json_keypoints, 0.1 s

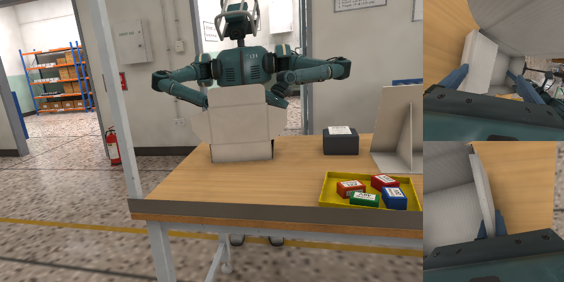R 522 -130 21, 35 0 -94, 2 -100 1, 9. L 517 74 130, 39 -52 -76, 3 -82 58, 105. Base. Camera 1680 51 414, -95 -16 -28, -13 99 -11
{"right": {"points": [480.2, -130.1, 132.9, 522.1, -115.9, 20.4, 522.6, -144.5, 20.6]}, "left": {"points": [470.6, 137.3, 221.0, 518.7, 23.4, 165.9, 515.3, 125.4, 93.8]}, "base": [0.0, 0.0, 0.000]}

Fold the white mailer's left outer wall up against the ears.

{"right": {"points": [479.5, -125.2, 129.0, 524.1, -115.1, 17.6, 524.7, -135.1, 17.8]}, "left": {"points": [483.5, 139.5, 233.0, 522.1, 27.7, 165.9, 518.1, 138.2, 101.5]}, "base": [-0.1, -0.1, 0.000]}
